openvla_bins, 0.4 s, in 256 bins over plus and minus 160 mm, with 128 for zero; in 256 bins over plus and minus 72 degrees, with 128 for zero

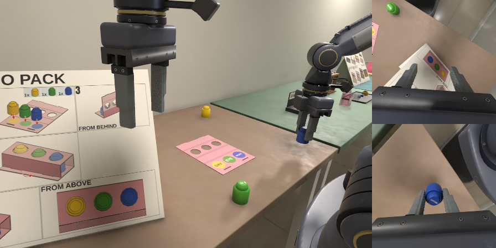R 352 28 730, -5 93 38, 15 38 -91, 35. L -63 -20 367, -4 93 37, -42 32 -85, 69. Base. Camera 356, 4 -93 -38

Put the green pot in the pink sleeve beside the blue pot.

55 114 114 127 140 133 66 185 164 175 130 96 115 140 128 128 128
